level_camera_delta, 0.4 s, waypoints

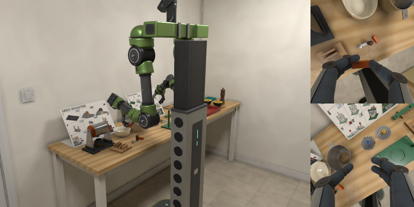R 12 512 2091, -24 91 34, 92 11 37, 41, tips 0 -30 145, 12 29 147, -12 29 147. L -187 588 1751, 16 96 24, 87 -25 43, 29, tips 0 24 144, 12 -14 144, -12 -31 147. Base. Camera 1560, 0 24 97, 100 0 0

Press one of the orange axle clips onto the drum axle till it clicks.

R500500500500500500501t500500500i500500500m500500500 L393465462483439490485t500488496i500500500m500519495 B500500500
